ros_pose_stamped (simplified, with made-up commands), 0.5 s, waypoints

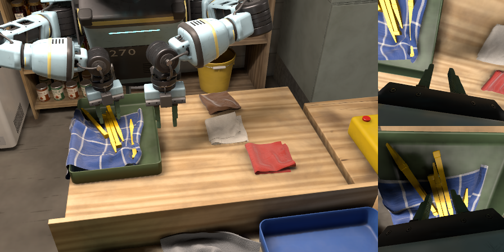R 359 -108 38, 1 3 -100, -24 97 2, 47. L 518 71 117, 8 0 -100, 1 100 0, 36. Base. Camera 1440 21 832, -78 10 -62, 14 99 -1
right_pose: {position: {x: 0.3589, y: -0.1083, z: 0.0382}, orientation: {x: -0.120, y: 0.993, z: 0.012, w: 0.008}}
right_gripper: {position: 0.0466}
left_pose: {position: {x: 0.5177, y: 0.0711, z: 0.1167}, orientation: {x: 0.003, y: 0.999, z: 0.000, w: 0.040}}
left_gripper: {position: 0.0356}
base: {forward: 0.0000, left: 0.0000, turn_left: 0.000}

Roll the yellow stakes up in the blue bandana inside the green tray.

right_pose: {position: {x: 0.3534, y: -0.1068, z: 0.0246}, orientation: {x: -0.116, y: 0.993, z: 0.012, w: 0.008}}
left_pose: {position: {x: 0.5175, y: 0.0711, z: 0.1168}, orientation: {x: 0.003, y: 0.999, z: 0.000, w: 0.040}}
base: {forward: 0.0000, left: -0.0002, turn_left: 0.000}
